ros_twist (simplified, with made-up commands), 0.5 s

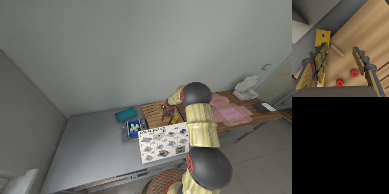R 591 -75 966, -1 2 -100, 51 86 1, 56. Base. Camera 61 182 1834, 71 -7 -70, -10 -99 0

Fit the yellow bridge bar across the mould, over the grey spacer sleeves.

twist: {linear: {x: 0.019, y: -0.145, z: -0.056}, angular: {x: -0.01, y: 0.00, z: -0.38}}
gripper: {position: 0.056}
cmd_vel: {linear: {x: 0.000, y: 0.000}, angular: {z: 0.000}}
